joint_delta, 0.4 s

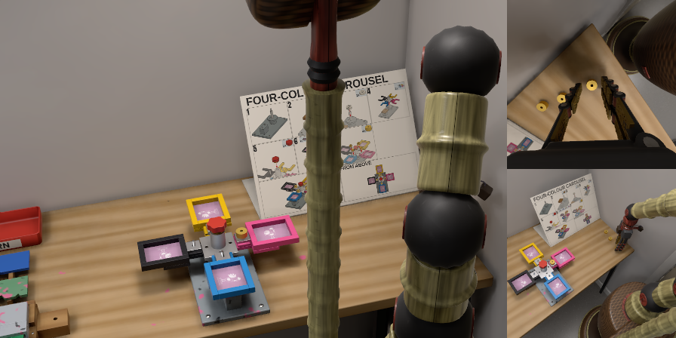R joints 21 -12 36 114 0 41 -82, 395 -140 42, 0 0 -100, -87 50 0, 42. Torso joints 121. Camera -799 341 1059, 84 -7 -54, -11 -99 -5

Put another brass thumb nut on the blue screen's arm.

R495510511500492480517500
